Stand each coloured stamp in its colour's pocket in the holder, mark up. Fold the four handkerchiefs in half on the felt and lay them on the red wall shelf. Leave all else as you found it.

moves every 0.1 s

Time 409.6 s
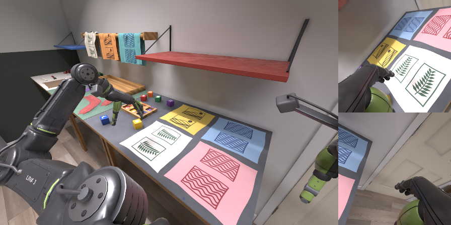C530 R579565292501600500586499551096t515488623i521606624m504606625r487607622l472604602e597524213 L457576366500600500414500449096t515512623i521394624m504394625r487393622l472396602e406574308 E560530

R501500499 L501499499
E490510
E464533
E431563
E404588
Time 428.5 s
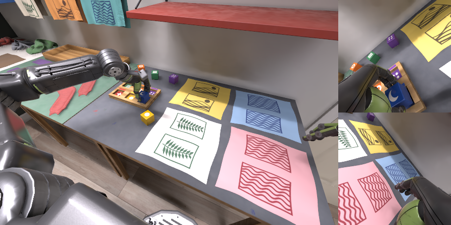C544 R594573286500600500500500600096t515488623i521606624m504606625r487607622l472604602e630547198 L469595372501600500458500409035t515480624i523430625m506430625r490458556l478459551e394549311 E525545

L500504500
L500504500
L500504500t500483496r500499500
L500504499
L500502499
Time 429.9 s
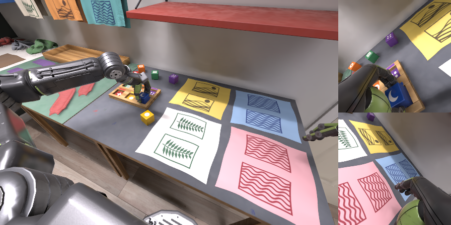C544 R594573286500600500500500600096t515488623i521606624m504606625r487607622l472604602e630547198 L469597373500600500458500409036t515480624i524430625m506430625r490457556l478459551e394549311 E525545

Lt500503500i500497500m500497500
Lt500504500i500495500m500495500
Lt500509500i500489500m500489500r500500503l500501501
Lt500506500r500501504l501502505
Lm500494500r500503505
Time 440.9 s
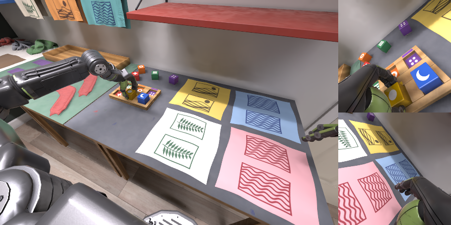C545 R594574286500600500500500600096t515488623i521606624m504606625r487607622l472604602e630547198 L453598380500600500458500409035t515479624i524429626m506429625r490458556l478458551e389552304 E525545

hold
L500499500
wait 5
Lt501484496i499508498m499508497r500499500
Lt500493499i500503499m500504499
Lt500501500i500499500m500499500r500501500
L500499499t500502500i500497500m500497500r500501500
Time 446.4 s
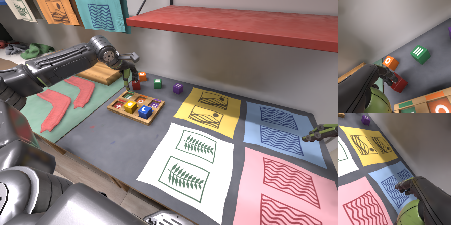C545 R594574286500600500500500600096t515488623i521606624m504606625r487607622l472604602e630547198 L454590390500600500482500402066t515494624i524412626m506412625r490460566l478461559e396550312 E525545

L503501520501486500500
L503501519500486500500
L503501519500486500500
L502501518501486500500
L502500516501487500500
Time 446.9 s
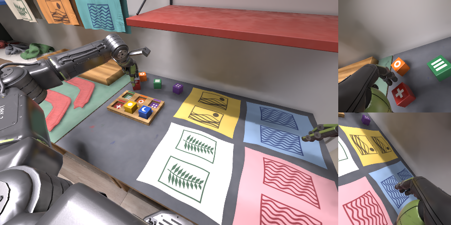C545 R594574286500600500500500600096t515488623i521606624m504606625r487607622l472604602e630547198 L455591401500600500509500400067t515494624i524412626m506412625r490460566l478461559e405549320 E525545

L501500512500491500500
L501500507500495500500
L500499502500497500500
hold
hold
hold
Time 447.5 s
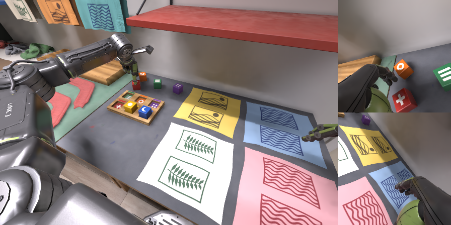C545 R594574286500600500500500600096t515488623i521606624m504606625r487607622l472604602e630547198 L455592404500600500517500401067t515494624i524412626m506412625r490460566l478461559e409549323 E525545

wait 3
L499502499501500500500
L498506498
L498513497e497501498
L498516498
L499513499
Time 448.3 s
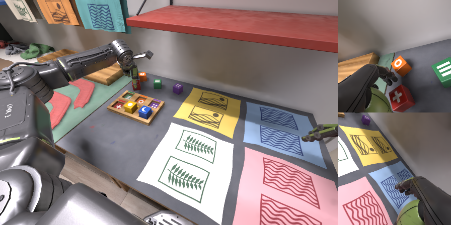C545 R594574286500600500500500600096t515488623i521606624m504606625r487607622l472604602e630548198 L455597404500600500517500401067t515494624i524412626m506412625r490460566l478461559e408550322 E525545

L500510499
L500505499
hold
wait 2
Lt500495500i500504500m500505500
hold
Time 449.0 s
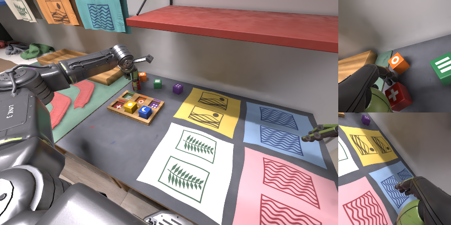C545 R594574286500600500500500600096t515488623i521606624m504606625r487607622l472604602e630548198 L455600404500600500517500401066t515494624i524413626m506413625r490460566l478461559e408551322 E525545

Lt500495500i500504500m500505500
Lt500496500i500504500m500505500
Lt500496500i500504500m500505500
Lt500496500i500505500m500505500
Lt500496500i500505500m500505500
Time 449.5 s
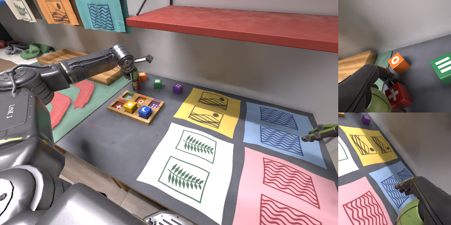C545 R594574286500600500500500600096t515488623i521606624m504606625r487607622l472604602e630548198 L455600404500600500517500401051t515486624i524420626m506421625r490460566l478461559e408551322 E525545

Lt500496500i500505500m500505500
Lt500496500i500505500m500505500
Lt500496500i500505500m500505500
Lt500496500i500506500m500505500
Lt500496500i500506500m500505500
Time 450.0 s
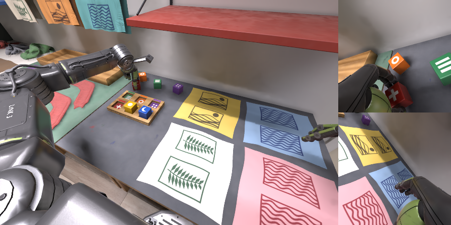C545 R594574286500600500500500600096t515488623i521606624m504606625r487607622l472604602e630548198 L455600404500600500517500401039t515481625i524428626m506428626r490460566l478461559e408551322 E525545

Lt500501500i500506500m500501500
Lt500496499i500502499m500502499
Lt501488498i499504499m500504498r500500498l501500498
Lt502480496i499506498m500507497r500500497
Li499507498m500508497l501499497
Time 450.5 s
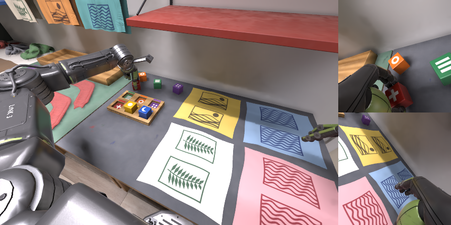C545 R594574286500600500500500600096t515488623i521606624m504606625r487607622l472604602e630547198 L455600404500600500517500401036t515480624i524430625m506430625r490460564l479461558e408551322 E525545

Lt501482496i499509498m500509497r500500497
Lr500500497l501500498
Ll500500498
Lr500500497l500500498
L500496499
L500492499r500499497l500499498
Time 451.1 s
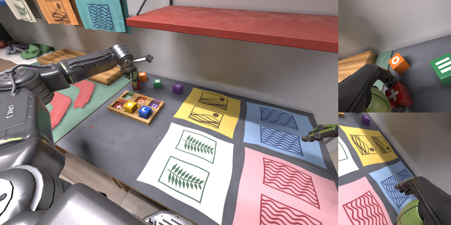C545 R594574286500600500500500600096t515488623i521606624m504606625r487607622l472604602e630547198 L455599403500600500517500401035t515480624i524430625m507430625r490460560l479460554e408551322 E525545

L499487496
L497481491500501500500
L494480484500503500500r500499498l500499498
L491484478500506500500
L490491474500510500500
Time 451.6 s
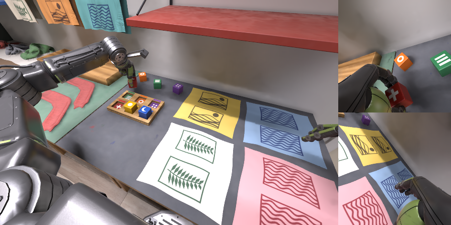C545 R594574286500600500500500600096t515488623i521606624m504606625r487607622l472604602e630548198 L452591396500600500510500400035t515480624i524430625m507430625r490458556l478459551e402549318 E525545

L490495472500514500500r499499499
L490498472500516500500
L490499473499516500500
L490499473499515500500
L490499473500515500500
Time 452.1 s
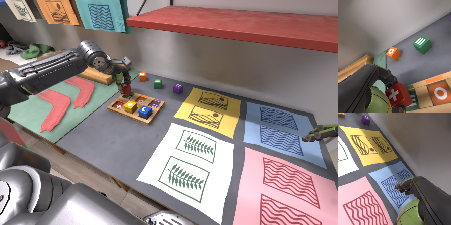C545 R594574286500600500500500600096t515488623i521606624m504606625r487607622l472604602e630548198 L447591383500600500484500401035t515480624i524430625m507430625r490458556l478458551e390551305 E525545

L490499473500516500500
L490500473499515500500
L491501475499513500500
L492502478500510500500
L494503483500506500500
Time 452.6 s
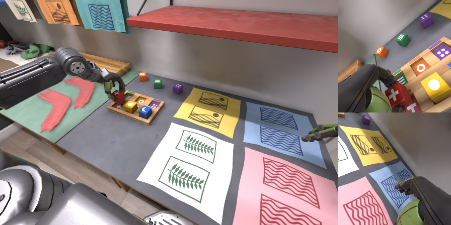C544 R594574286500600500500500600096t515488623i521606624m504606625r487607622l472604602e631548198 L442592368500600501458501409035t515480624i524430625m507430625r490458556l478458551e382553292 E525545

L496503489
L498502494
hold
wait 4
L501499500
hold
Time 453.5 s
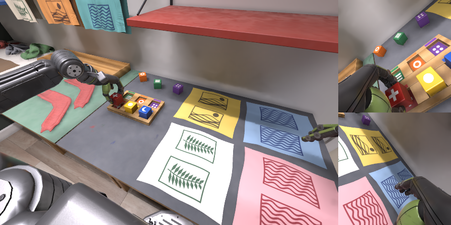C544 R594574286500600500500500600096t515488623i521606624m504606625r487607622l472604602e631548198 L441593366500600500457500410035t515480624i524430625m507430625r490458556l478458551e380553289 E525545

hold
L501500500
L501501499
L501501499
L501502499
L501504499
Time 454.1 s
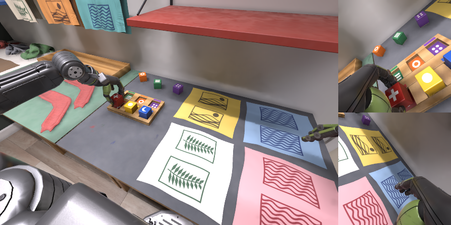C544 R594574286500600500500500600096t515488623i521606624m504606625r487607622l472604602e631548198 L441594366500600500457500410035t515480624i524430625m507430625r490458556l478458551e380553289 E525545

L500505499
L500504500
L501504500
L501504500
L501504499
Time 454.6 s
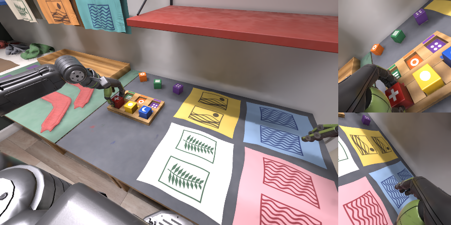C544 R594574286500600500500500600096t515488623i521606624m504606625r487607622l472604602e631548198 L441597366500600500457500410035t515480624i524430625m507430625r490458556l478458551e380553288 E525545

L500504499
L500504500
L500503500
L500503500499500500500
L500499500
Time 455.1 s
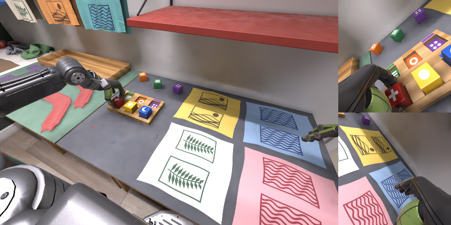C544 R594574286500600500500500600096t515488623i521606624m504606625r487607622l472604602e630548198 L441598366500600500457500410035t515480624i524430625m507430625r490458556l478458551e380553288 E525545

L501499500500500500500
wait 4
Lt501491498i500504499m500504499
Lt501500500i500500501m500501500
Lt500502500i500498500m500498500
Lt500504500i500496500m500496500
Lt500509500i500488499m500488500r500501502l500501501
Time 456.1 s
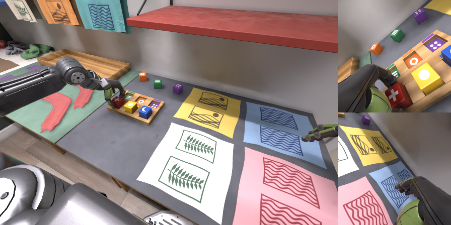C544 R594574286500600500500500600096t515488623i521606624m504606625r487607622l472604602e631548198 L441598365500600500457500410040t515483624i524428626m507428625r490458556l478458551e380553288 E525545

Lt500509500r501503503l501503503
Lt500504500i500493500m500493500r500501506l501502505
Lr500501504
Lr500500503
Lr500500502l500499503
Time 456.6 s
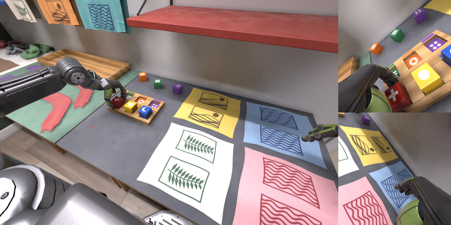C544 R594574286500600500500500600096t515488623i521606624m504606625r487607622l472604602e631548198 L441598365500600500457500410057t515489624i524418625m507418625r490460562l479461556e380553288 E525545

Lr500500502
Lr500500502l500500502
Lr500500502l500500501
Lr500500502l500500501
Lr500500502
L500497500l501501501
L500493500
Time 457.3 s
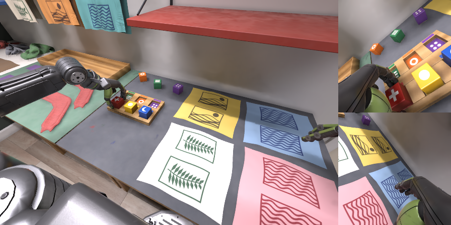C544 R594574286500600500500500600096t515488623i521606624m504606625r487607622l472604602e631548198 L441597366500600500457500410056t515489624i524418625m507418625r490460566l479461559e380553288 E525545

L501487501499500500500t500501500i500499500m500499500
L501482502
L504482509500499501500t500505500i500495500m500495500
L507488520500496501500
L510494529500493500500t500504500i500496500m500495500
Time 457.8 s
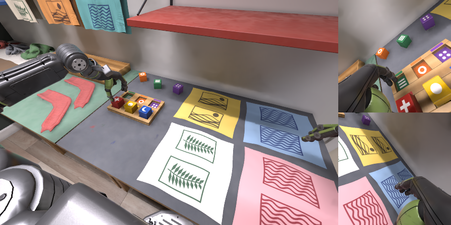C544 R594574286500600500500500600096t515488623i521606624m504606625r487607622l472604602e631548198 L443590372500600499461499408065t515493624i524413626m507413625r490460566l479461560e382552294 E525545

L512499535500489500500
L513500538501486500500
L514500539501484500500
L513500539500484500500
L513500538500484500500e529495530
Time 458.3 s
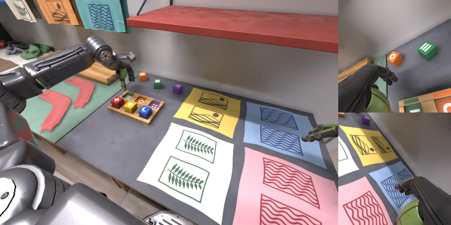C545 R594574286500600500500500600096t515488623i521606624m504606625r487607622l472604602e630548198 L450591393500600498487499401067t515494624i524412626m507411625r490460566l479461560e395552311 E525545

L513500538501484501500
L513499538501484501500
L513501538501484500500
L513500539501484500500
L512500537501486501500
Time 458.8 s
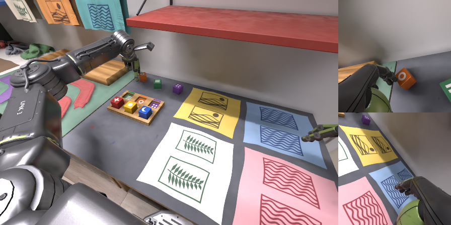C545 R594574286500600500500500600096t515488623i521606624m504606625r487607622l472604602e630548198 L457591414500600499517499402068t515494624i524412626m507411625r490460566l479461560e415550327 E525545

L511500533501488501500
L509500526501492500500
L505500516501496500500
L502500508
hold
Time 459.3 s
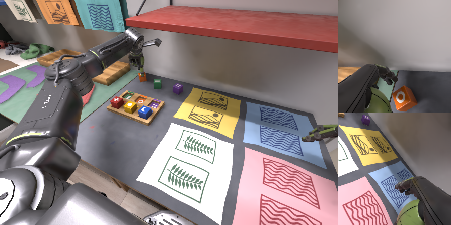C545 R593574285500600500500500600096t515488623i521606624m504606625r487607622l472604602e630548197 L460592424500600499527499404068t515494624i524412626m507411625r490460566l479461560e431550333 E525545

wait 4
L499498499
hold
L499498499
hold
hold
L500502500
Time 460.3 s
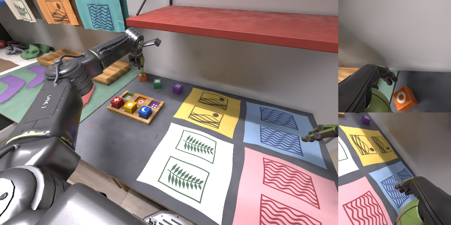C545 R594574285500600500500500600096t515488623i521606624m504606625r487607622l472604602e630548198 L460592425500600499527500404068t515494624i524412626m507411625r490460566l479461560e431550333 E525545

L499506500
L500511500501500500500
L500514500
L499512499
L499508499
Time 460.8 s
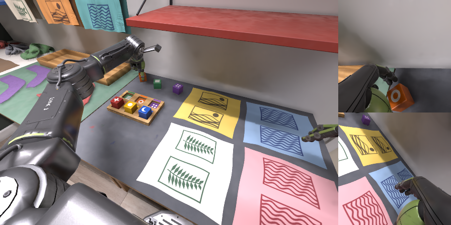C545 R594574285500600500500500600096t515488623i521606624m504606625r487607622l472604602e630548197 L460599425500600500527500404068t515494624i524412626m507411625r490460566l479461560e431553333 E525545

L500503499e500499501
Le501498501
hold
hold
Lt500494500i500504500m500505500
hold
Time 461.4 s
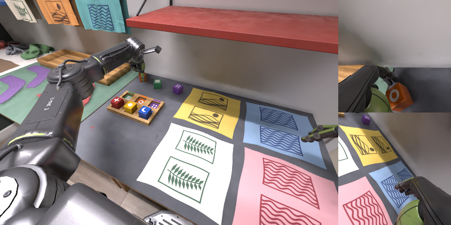C545 R594575285500600500500500600096t515488623i521606624m504606625r487607622l472604602e630548197 L460600425500600500527500404066t515493624i524413626m507412625r490460566l479461560e431553333 E525545

Lt500494500i500504500m500505500
Lt500495500i500505500m500505500
Lt500496500m500505500
Lt500496500i500505500m500505500
Lt500496500i500505500m500505500
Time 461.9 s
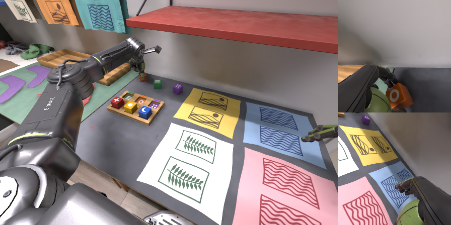C545 R594574285500600500500500600096t515488623i521606624m504606625r487607622l472604602e630548197 L460600425500600500527500404050t515485624i524420626m507421625r490460566l479461560e431553333 E525545

Li500505500m500505500
Lt500496500i500505500m500505500
Li500506500m500505500
Lt500496500i500506500m500505500
Lt500496500i500506500m500505500
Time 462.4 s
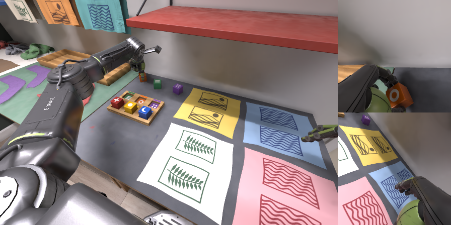C545 R594574285500600500500500600096t515488623i521606624m504606625r487607622l472604602e630548197 L460600425500600500527500404038t515481624i524429626m507428625r490460566l479461560e431553333 E525545

Lt500499500i500501500m500501500
Lt501493499i499503499m499502499r500500499l500500499
Lt501486497i499506498m499505498r500500497l500500497
Lt501482496i499509498m499508497l501500497
Lr500500497
Lt501483497i499510498m500509498r500500497l501499497
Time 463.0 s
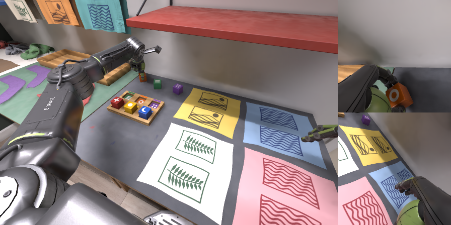C545 R594574285500600500500500600096t515488623i521606624m504606625r487607622l472604602e630548197 L460600425500600500527500404035t515479624i524429625m506429625r490460563l479461557e431553333 E525545

hold
Lm500508498r500500497
Lr500500497l500500498
hold
L500495499
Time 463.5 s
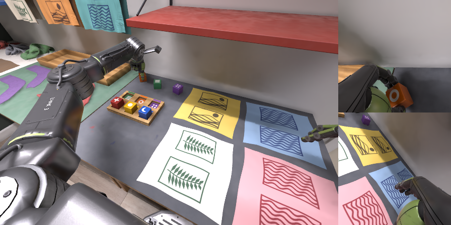C545 R594574285500600500500500600096t515488623i521606624m504606625r487607622l472604602e630548197 L460600425500600500527500404035t515480624i524430625m506430625r490460559l479460553e431553333 E525545

L500491498500500499500r500499498l500499498
L500485493
L500481487500501500500
L502483478500505500500r499499499l500499499
L503488472500508500500
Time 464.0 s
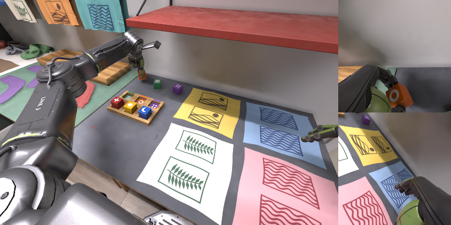C545 R593574285500600500500500600096t515488623i521606624m504606625r487607622l472604602e630548197 L460593419500600500524500403035t515480624i524430625m506430625r490459557l479459551e425551331 E525545

L502494469500511500500e470496486
L503497468500514500500r500498499
L503499467499516500500
L504498468499516499500
L503500468499515499500
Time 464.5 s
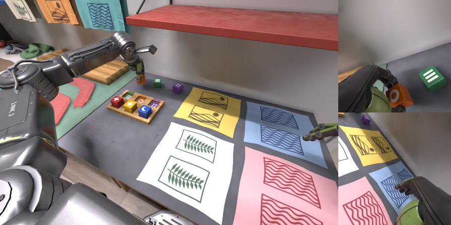C545 R594573286500600500500500600096t515488623i521606624m504606625r487607622l472604602e630547198 L462590403500600500498500400035t515480624i524430625m506430625r490457556l478458551e409549323 E525545

L503499468500515500500
L503498468500516500500
L503499468500516500500
L503500468499515500500
L503500469499514500500
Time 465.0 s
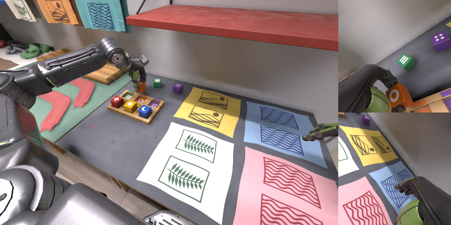C545 R594573286500600500500500600096t515488623i521606624m504606625r487607622l472604602e630547198 L464590387500600501472501404035t515480624i524430625m506430625r490457556l478458551e398551315 E525545

L503500472500511500500
L503501476500508500500
L502501484
L501501491
L500501496499500499500
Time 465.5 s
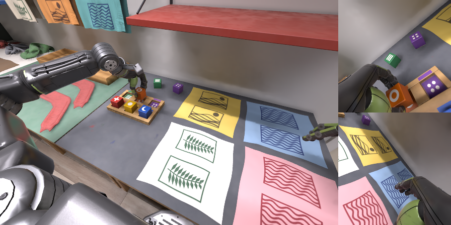C544 R594573286500600500500500600096t515488623i521606624m504606625r487607622l472604602e630547198 L466591375500600500458501409035t515480624i524430625m506430625r490457556l478458551e393552310 E525545

L500500498
hold
hold
L500500500500500501500
L500501500
L500502499
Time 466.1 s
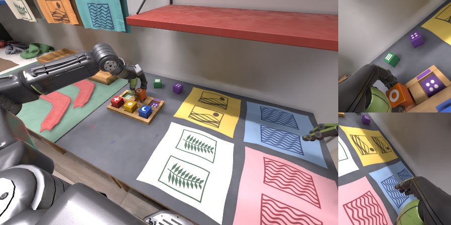C544 R594573286500600500500500600096t515488623i521606624m504606625r487607622l472604602e630547198 L466592374500600500458500409035t515480624i524430625m506430625r490457556l478458551e393552310 E525545

L500503499
L499504499
L499504500
L500504500
L500504500
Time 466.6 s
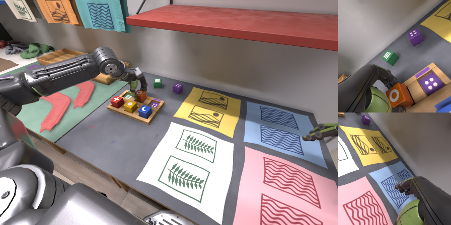C544 R594573286500600500500500600096t515488623i521606624m504606625r487607622l472604602e630547198 L465594374500600500458500409035t515480624i524430625m506430625r490457556l478458551e393552309 E525545

L500504499
L500504499
L500503499
L500503500
hold
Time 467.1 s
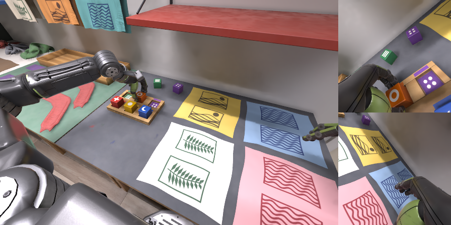C544 R594573286500600500500500600096t515488623i521606624m504606625r487607622l472604602e630547198 L465596374500600500458500409035t515480624i524430625m506430625r490457556l478458551e393553309 E525545

L500499500
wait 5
Lt501484497i499507499m500506498
Lt500493499i500503499m500503499
Lt500501500i500499500m500499500
Lt500503500i500497500m500497500
